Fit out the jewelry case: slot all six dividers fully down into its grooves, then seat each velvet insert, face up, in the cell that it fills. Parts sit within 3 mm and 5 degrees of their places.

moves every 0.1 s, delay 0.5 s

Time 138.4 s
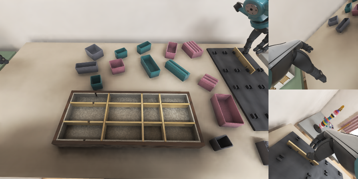C553 R627578362509600500600491502024t515527624i521566625m504567625e607519289 L396565315500600500500500400096t515512623i521394624m504394625e371555235 E500554

R500508500i500495500m500496500
Rt500504500i500495500m500496500
R500500500t499504500i500495500m500496500
Rt499504500i500494500m500496500
Rt500504500m500495500
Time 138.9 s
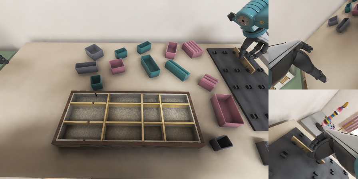C553 R626587362509600500600491502015t516531624i521561625m504562625e606523290 L396565315500600500500500400096t515512623i521394624m504394625e371555235 E500554

Rt500499500i499499499m500495500
Rm500495500
R499499500t501508498i499493498m500499499
R499492500t502517495i499489497m500499498e503501498
R500483500t502522492i499485494m500497497e504498497
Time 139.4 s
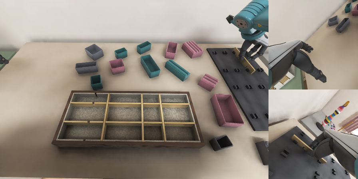C553 R626588362509600500600491502004t515536624i522554626m504556625e606524291 L396565315500600500500500400096t515512623i521394624m504394625e371555235 E500554

R500476500500499500500m501495497
R498471499500496500500i499484493m501494497
R492469496500489500500
R484469492500483500500i496486494
R474477488500480500500
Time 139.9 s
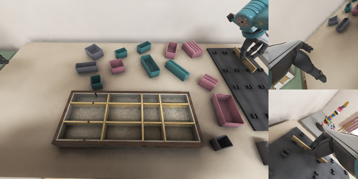C553 R626586362509600500600491502000t515538624i521553626m504554625e606524290 L396565315500600500500500400096t515512623i521394624m504394625e371555235 E500554

R467488485499480500500t505520492m500492496
R464496484499480500500
R463499484500480501500
R463500484500480501500
R462500483499480501500t507520493
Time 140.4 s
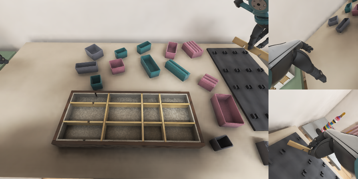C553 R623572361509600502598491517000t513537624i526548625m505555625e612517285 L396565315500600500500500400096t515512623i521394624m504394625e371555235 E500554

R462500484499480500500
R463501483500480500500e504497493
R463501483500480501500e503494493
R463500484499479501500e501496496
R463499484499479500500t508520492i497485493
